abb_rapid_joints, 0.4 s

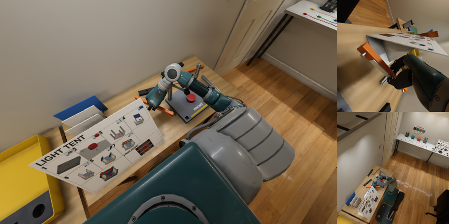R joints 7 44 -11 116 83 -85 -92, 407 -156 115, 37 16 -92, -43 90 -2, 13, tips 15 32 125, 25 60 126, 6 61 125, -10 42 56, -22 42 51. Torso joints 741. Base. Head -35 63. Camera 103 -41 662, 36 -26 -90, -58 -81 0
MoveAbsJ [6.8,44.0,-11.0,116.5,82.7,-84.7,-92.3], vmax, fine, tool0;
g_MoveTo 12.8;
Set_thumb [15.0,32.4,124.6];
Set_index [24.5,59.8,125.6];
Set_middle [5.9,60.6,125.0];
Set_ring [-10.0,42.4,56.0];
Set_little [-22.0,42.2,50.9];
Set_torso [741.1];
Set_base [0.0,0.0,0.0];
Set_head [-35.4,63.4];

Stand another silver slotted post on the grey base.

MoveAbsJ [27.0,37.6,-23.0,101.7,87.0,-97.6,-103.9], vmax, fine, tool0;
g_MoveTo 0.0;
Set_thumb [17.1,50.7,118.5];
Set_index [22.3,49.4,122.3];
Set_middle [6.0,53.0,121.9];
Set_ring [-10.1,42.6,55.8];
Set_little [-21.5,41.8,51.2];
Set_base [-0.1,-0.1,0.0];
